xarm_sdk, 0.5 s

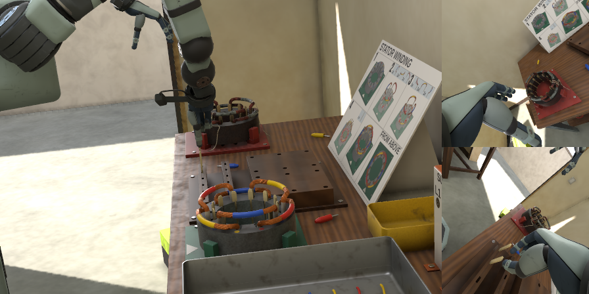R 409 -105 118, -2 -1 -100, 33 95 -1, 8, tips 13 25 104, 13 54 105, 5 36 62, -8 34 55. L 424 236 297, 1 0 -100, -100 0 -1, 81, tips 13 10 103, 18 -89 104, 3 -89 105, -11 -90 102. Base. Camera -48 -1507 574, 32 89 -31, 92 -37 -10
right.set_servo_cartesian([409.2, -105.0, 117.9, -179.2, -1.2, 160.9])
right.set_gripper_position(80)
right.move_thumb(12.6, 24.9, 104.3)
right.move_index(12.7, 53.8, 105.1)
right.move_middle(5.1, 36.4, 62.2)
right.move_ring(-8.3, 33.7, 55.2)
left.set_servo_cartesian([424.5, 236.0, 297.1, -179.5, 0.0, -90.0])
left.set_gripper_position(850)
left.move_thumb(12.6, 10.3, 103.3)
left.move_index(17.7, -89.0, 104.3)
left.move_middle(3.3, -89.5, 105.3)
left.move_ring(-10.5, -90.1, 102.1)
base.move(0.0, 0.0, 0.0)

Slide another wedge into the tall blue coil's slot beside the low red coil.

right.set_servo_cartesian([410.1, -101.8, 85.2, -179.7, -1.1, 161.5])
right.set_gripper_position(84)
right.move_thumb(12.5, 24.9, 104.6)
right.move_index(12.5, 53.8, 105.1)
right.move_middle(5.1, 36.3, 62.2)
right.move_ring(-8.3, 33.7, 55.3)
left.set_servo_cartesian([424.4, 234.5, 297.5, -179.5, 0.1, -90.0])
